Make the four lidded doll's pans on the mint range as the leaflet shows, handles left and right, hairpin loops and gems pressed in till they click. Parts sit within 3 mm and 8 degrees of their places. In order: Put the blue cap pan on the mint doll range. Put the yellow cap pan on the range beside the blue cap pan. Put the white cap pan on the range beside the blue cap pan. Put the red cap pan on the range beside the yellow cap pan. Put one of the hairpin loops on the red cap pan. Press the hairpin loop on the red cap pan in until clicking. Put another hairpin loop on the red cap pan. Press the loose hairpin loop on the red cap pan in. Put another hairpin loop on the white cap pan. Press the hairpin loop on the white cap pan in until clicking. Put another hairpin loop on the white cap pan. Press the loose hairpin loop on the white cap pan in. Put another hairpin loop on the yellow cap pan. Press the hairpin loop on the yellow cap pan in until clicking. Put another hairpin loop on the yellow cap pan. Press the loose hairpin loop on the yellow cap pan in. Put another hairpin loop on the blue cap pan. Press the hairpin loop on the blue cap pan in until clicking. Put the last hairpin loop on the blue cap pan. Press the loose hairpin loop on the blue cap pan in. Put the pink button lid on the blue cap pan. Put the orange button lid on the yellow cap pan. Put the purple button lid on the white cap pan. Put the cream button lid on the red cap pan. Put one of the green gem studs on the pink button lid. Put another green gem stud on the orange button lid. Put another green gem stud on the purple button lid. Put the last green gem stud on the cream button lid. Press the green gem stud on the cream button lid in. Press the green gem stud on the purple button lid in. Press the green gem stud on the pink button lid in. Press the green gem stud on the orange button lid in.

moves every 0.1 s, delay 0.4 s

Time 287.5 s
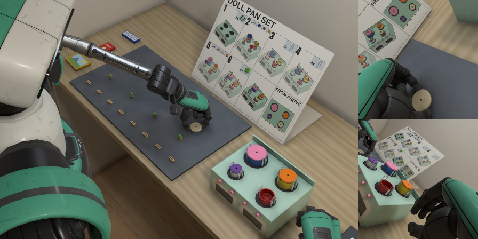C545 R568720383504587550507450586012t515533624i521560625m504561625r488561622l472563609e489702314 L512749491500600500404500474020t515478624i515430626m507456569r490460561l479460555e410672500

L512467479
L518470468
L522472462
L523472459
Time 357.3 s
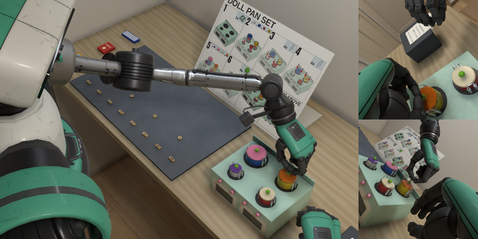C545 R568720383504587550507450586012t515533624i521560625m504561625r488561622l472563609e489702314 L567723429500600500436500577000t517460606i519449607m506456568r490459561l479460555e472675464

L500505501
L500507501
L499509502
L499511503
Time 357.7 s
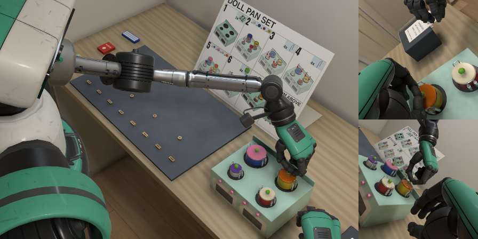C545 R568720383504587550507450586012t515533624i521560625m504561625r488561622l472563609e489702314 L568725430500600500436500577000t517460606i519449607m506456568r490459561l479460555e472676463

L499512503
Lt500499500
hold
hold
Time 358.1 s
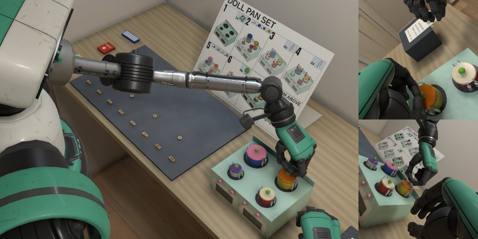C545 R568720383504587550507450586012t515533624i521560625m504561625r488561622l472563609e489702314 L568726429501600499436501577000t517461605i520449606m506456568r490459561l479460555e472676463

L499505502
L499498501e499497505
L499487500
L497475500
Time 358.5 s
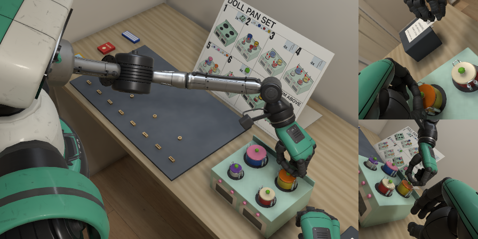C545 R568720383504587550507450586012t515533624i521560625m504561625r488561622l472563609e489702314 L568726429501600499436502577000t517461605i520449605m506456568r490459561l479460555e472676463

L488468504
L477469508
L466478512t501502500i500497500m500500501r500500501l500500501
L459486514t500508502i499489501m500501503r500501503l501501502
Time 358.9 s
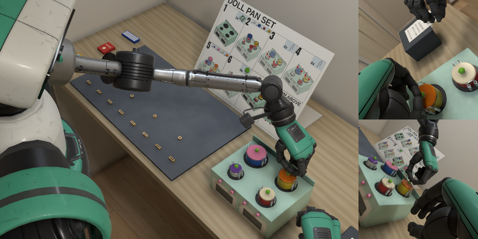C545 R568721383504587550507450586012t515533624i521560625m504561625r488561622l472563609e489702314 L568724430500600499436500577000t517461606i519449607m506456568r490459561l479460555e472675464

L457492515t500510499i498485501m500500505r500501505l500501504
L459493514499500501500t500510501i498487501m500500505l500501503
L469495510i499493500
L481497506t500503501l500500501
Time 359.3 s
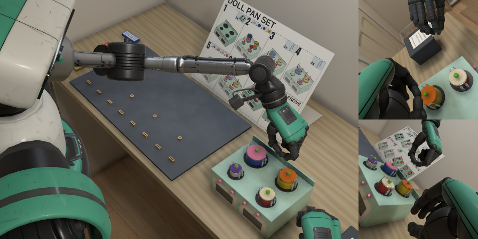C545 R568720383504587550507450586012t515533624i521560625m504561625r488561622l472563609e489702314 L557711433501600500435500576000t517462606i519447607m506456569r490459561l479460556e462676478

L491498503t500501500
Li500501500
hold
hold
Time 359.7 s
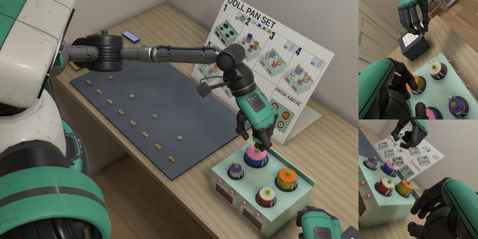C545 R568720383504587550507450586012t515533624i521560625m504561625r488561622l472563609e489702314 L541709439501600500435501576013t518472607i517433608m506457574r490460565l478461559e450678486

hold
L500500500
hold
hold
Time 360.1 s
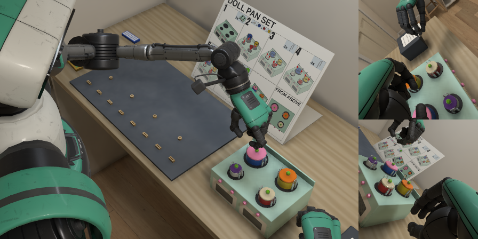C545 R568720383504587550507450586012t515533624i521560625m504561625r488561622l472563609e489702314 L540708439500600500435500576013t518473607i517433608m506457574r490460566l478461559e450678487

hold
hold
hold
hold
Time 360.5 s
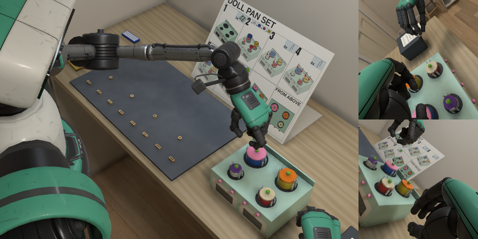C545 R568720383504587550507450586012t515533624i521560625m504561625r488561622l472563609e489702314 L540708439500600500435500576013t518473607i517433608m506457574r490460566l478461559e450678487

hold
hold
hold
hold
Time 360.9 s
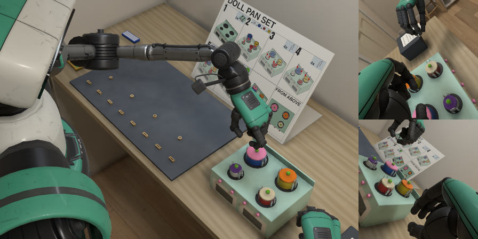C545 R568720383504587550507450586012t515533624i521560625m504561625r488561622l472563609e489702314 L540708439500600500435500576013t518473607i517433608m506457574r490460566l478461559e450678487

done
